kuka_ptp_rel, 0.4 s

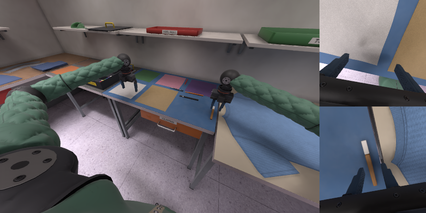R joints 77 36 -77 104 81 -98 70, 759 -84 807, 0 0 -100, -6 -100 0, 40. L joints 60 73 -55 105 83 -98 29, 701 546 830, 0 0 -100, 0 -100 0, 110. Torso joints 500. Base. Camera 139 38 1268, 69 31 -66, 41 -91 0

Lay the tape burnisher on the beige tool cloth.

R: PTP_REL {A1 -1.78, A2 -0.54, A3 -0.68, A4 -0.36, A5 -1.44, A6 1.30, A7 0.41}
